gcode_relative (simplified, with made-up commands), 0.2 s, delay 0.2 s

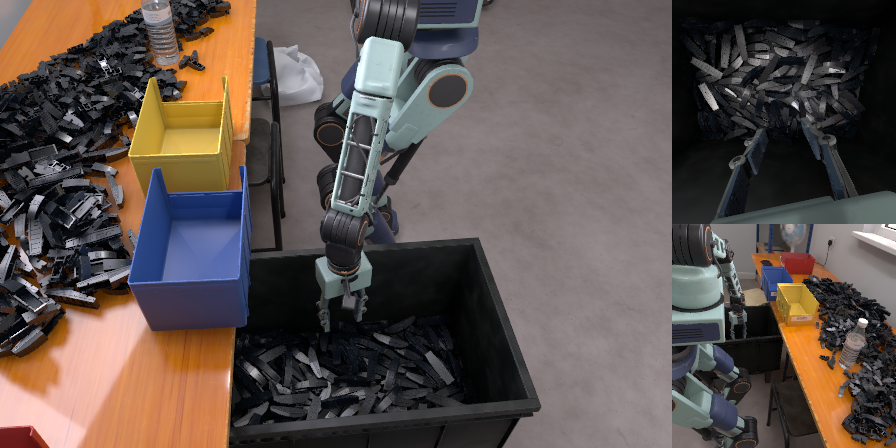R 165 514 427, 0 0 -100, 95 30 0, 60. Camera 241 1172 1431, -6 -68 -73, -100 7 2

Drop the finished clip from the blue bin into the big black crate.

G91 G1 X-0.8 Y-0.2 Z42.4
